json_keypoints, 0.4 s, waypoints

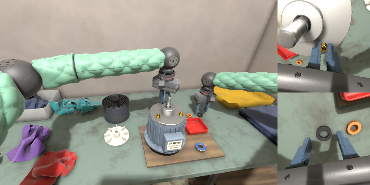R 640 -645 44, 0 0 -100, 22 98 0, 52. L 600 -338 206, 0 0 -100, 83 55 0, 12. Camera 146 -40 567, 81 -31 -50, -36 -93 0
{"right": {"points": [639.4, -644.6, 164.1, 632.1, -679.7, 44.1, 647.7, -609.8, 44.1]}, "left": {"points": [600.2, -338.1, 325.7, 613.3, -329.5, 205.7, 586.7, -347.2, 205.7]}}

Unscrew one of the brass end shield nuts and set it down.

{"right": {"points": [640.3, -645.3, 164.0, 632.2, -679.9, 43.9, 647.8, -610.0, 44.1]}, "left": {"points": [600.3, -338.8, 325.0, 601.2, -328.9, 205.0, 599.4, -348.8, 205.0]}}
